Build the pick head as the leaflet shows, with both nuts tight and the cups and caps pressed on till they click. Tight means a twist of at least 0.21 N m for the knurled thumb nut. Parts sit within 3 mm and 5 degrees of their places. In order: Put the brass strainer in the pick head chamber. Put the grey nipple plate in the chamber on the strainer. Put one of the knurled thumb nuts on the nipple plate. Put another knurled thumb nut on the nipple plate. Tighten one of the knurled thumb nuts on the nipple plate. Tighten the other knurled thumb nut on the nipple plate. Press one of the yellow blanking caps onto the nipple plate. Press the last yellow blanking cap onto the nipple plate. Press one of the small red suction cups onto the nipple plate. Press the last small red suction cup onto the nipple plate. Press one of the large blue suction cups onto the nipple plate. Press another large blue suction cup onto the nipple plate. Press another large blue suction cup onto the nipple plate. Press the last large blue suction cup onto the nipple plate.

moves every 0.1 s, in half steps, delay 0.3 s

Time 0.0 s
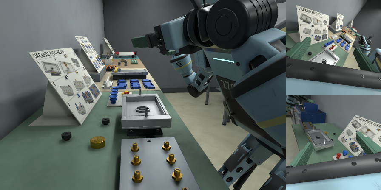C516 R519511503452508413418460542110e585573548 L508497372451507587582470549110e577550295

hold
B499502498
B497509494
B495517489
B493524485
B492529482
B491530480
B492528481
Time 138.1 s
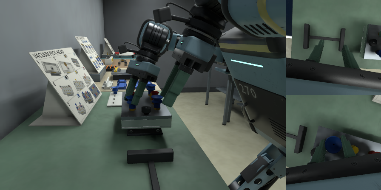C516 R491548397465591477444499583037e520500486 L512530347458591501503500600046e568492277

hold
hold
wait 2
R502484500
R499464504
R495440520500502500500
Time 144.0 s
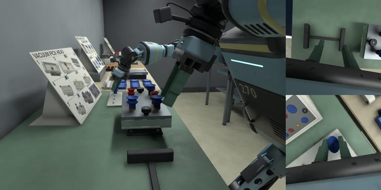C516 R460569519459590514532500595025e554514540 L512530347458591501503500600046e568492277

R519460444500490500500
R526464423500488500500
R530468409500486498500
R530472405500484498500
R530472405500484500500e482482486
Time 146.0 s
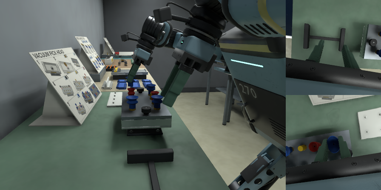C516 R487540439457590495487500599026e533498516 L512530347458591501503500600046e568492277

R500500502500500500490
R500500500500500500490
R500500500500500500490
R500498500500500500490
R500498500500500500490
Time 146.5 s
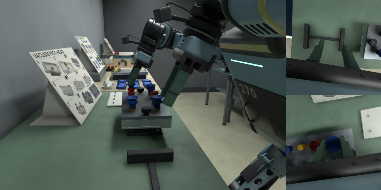C516 R487542438457590494486500599034e532499515 L512530347458591501503500600046e568492277

R500500500500500500490
hold
R498506500
R496510499
R498510500
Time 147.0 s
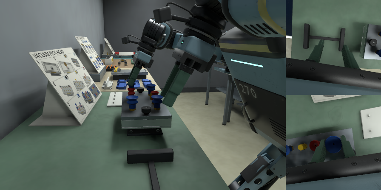C516 R487542438457590494486500599037e532499515 L512530347458591501503500600046e568492277

R500510500
R500510500
R500512500
R500518500
R500522500
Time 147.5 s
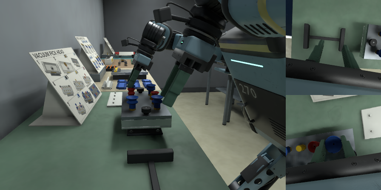C516 R487545438457590494486500599038e532501515 L512530347458591501503500600046e568492277

R500522500e500506502
R500524500e500504502
R500526502
hold
R500516500
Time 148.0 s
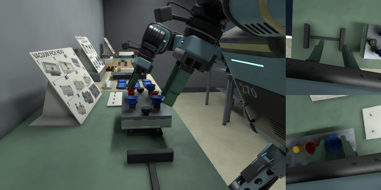C516 R487547438456589494486500599038e532502516 L513530347458591501503500600046e568492277

R500508500
R500500500
R500494500
R500492500
hold
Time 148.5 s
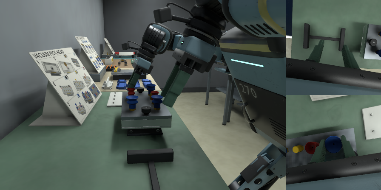C516 R487548438456590494486500599038e532502516 L512530347458591501503500600046e568492277

hold
R500492500500500500511
hold
hold
hold
R500502502500500500500
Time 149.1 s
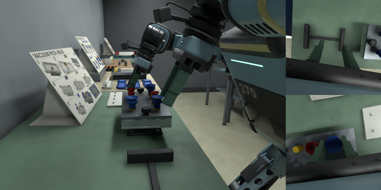C516 R487547438457590494486500599047e531501515 L512530347458591501503500600046e568492277

hold
hold
hold
R500488500
R502472500
R504450501
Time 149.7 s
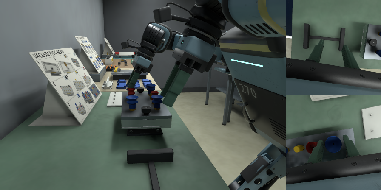C516 R487546438457590494486500599049e532501516 L512530347458591501503500600046e568492277

R508434501
R527428508e515462508
R551434513e522460515
R562446518
R560460518
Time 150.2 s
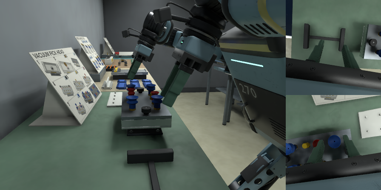C516 R489534439457590494486500599049e532497515 L512530347458591501503500600046e568492277

R545474514
R529484508
R514492504
hold
hold
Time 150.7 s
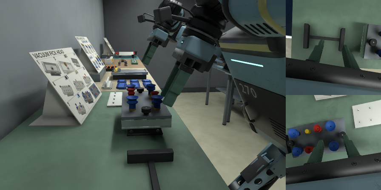C516 R503522443457590494486500599049e538489520 L512530347458591501503500600046e568492277

hold
hold
hold
hold
hold
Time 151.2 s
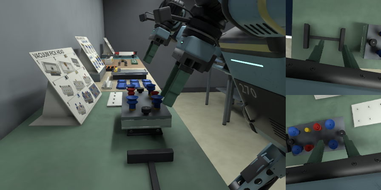C516 R504522443457590494486500599049e539489521 L512530347458591501503500600046e568492277

hold
hold
hold
hold
hold
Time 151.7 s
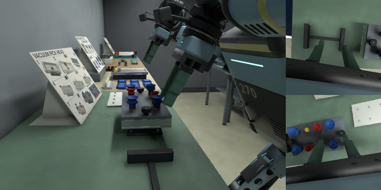C516 R504522443457590494486500599049e539489521 L512530347458591501503500600046e568492277

done
